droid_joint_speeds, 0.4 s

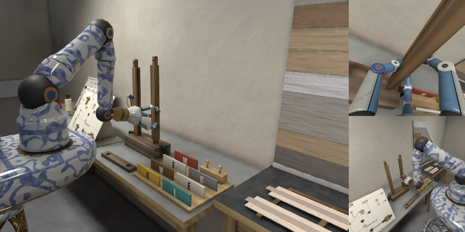R joints -19 50 4 133 29 -82 88, 579 90 161, 97 -12 -22, -12 -99 0, 46, tips 0 -18 148, 31 20 147, -31 21 147. Torso joints 591. Base. Camera -173 -824 497, 67 69 -27, 72 -70 2

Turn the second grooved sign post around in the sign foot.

[0.00, 0.08, 0.00, -0.03, -0.01, -0.04, 0.02, 0.78, 0.000, 0.000, 0.000, 0.000, 0.000, 0.000, 0.000, 0.000, 0.000, 0.000, 0.000, 0.000, 0.000]
